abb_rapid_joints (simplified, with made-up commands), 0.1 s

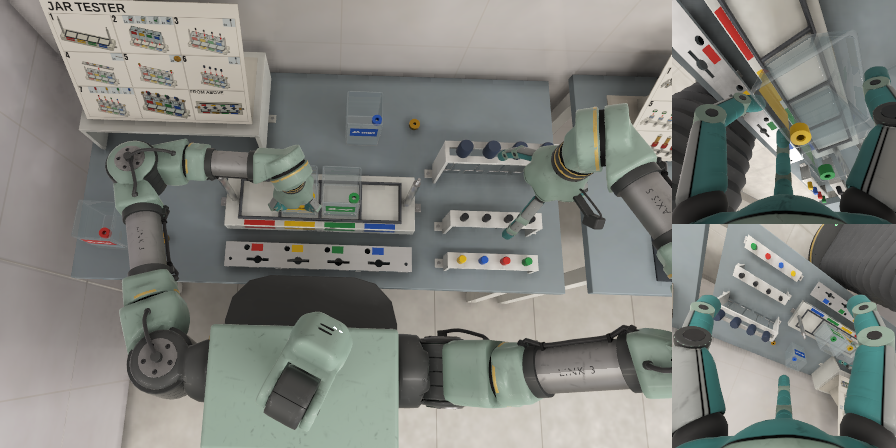R joints -2 135 10 114 -74 94 86, 344 -378 472, 0 0 -100, 0 100 0, 142, tips 0 -82 147, 71 41 147, -71 41 147. L joints 79 23 -91 115 -139 108 57, 414 52 169, 4 0 -100, 100 0 4, 88, tips 0 93 140, 28 -16 145, -26 -16 146. Torso joints 418. Base. Camera 80 -44 1283, 24 0 -97, 3 -100 0
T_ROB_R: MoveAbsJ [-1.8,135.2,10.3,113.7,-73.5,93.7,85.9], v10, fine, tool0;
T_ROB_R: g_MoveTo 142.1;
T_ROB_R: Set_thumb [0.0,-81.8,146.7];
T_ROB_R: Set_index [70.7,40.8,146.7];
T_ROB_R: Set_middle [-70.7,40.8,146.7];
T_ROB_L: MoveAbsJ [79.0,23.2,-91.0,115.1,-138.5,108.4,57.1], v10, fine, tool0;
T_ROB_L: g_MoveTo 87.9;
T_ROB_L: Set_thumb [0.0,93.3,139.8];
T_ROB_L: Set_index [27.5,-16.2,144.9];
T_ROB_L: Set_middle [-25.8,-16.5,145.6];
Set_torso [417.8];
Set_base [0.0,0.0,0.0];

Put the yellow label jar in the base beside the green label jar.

T_ROB_R: MoveAbsJ [-1.9,135.2,10.3,113.6,-73.5,93.7,85.9], v10, fine, tool0;
T_ROB_L: MoveAbsJ [79.0,23.3,-91.1,115.2,-138.6,108.4,57.2], v10, fine, tool0;
T_ROB_L: g_MoveTo 98.4;
T_ROB_L: Set_thumb [0.0,102.4,134.8];
T_ROB_L: Set_index [40.5,-24.1,145.9];
T_ROB_L: Set_middle [-38.8,-23.5,146.5];
Set_base [0.0,-0.1,0.0];
